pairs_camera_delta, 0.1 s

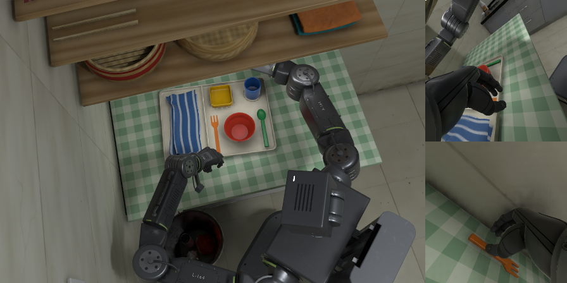R 10 -334 1693, 6 33 94, -16 -93 34, 24, tips 12 21 105, 20 57 105, 5 57 105, -8 34 56, -18 33 51. L 4 84 1471, 9 35 93, -78 60 -15, 17, tips 13 -25 104, 20 -54 106, 5 -54 105, -8 -34 56, -18 -32 50. Base. Camera 2277, -6 -36 -93

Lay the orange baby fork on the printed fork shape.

R: position x=+1 y=+3 z=+4 grip=+1 thumb thumb_x=+0 thumb_y=+0 thumb_z=+0 index index_x=+0 index_y=+0 index_z=+0 middle middle_x=+0 middle_y=+0 middle_z=+0 ring ring_x=+1 ring_y=+0 ring_z=+0 little little_x=+0 little_y=+0 little_z=-1 | L: position x=+0 y=+0 z=+0 grip=-1 thumb thumb_x=+0 thumb_y=+1 thumb_z=+0 index index_x=+0 index_y=+0 index_z=+0 middle middle_x=+0 middle_y=+0 middle_z=+0 ring ring_x=+0 ring_y=+0 ring_z=+0 little little_x=+0 little_y=+0 little_z=+0 | base forward=+0 left=+0 turn_left=+0.0
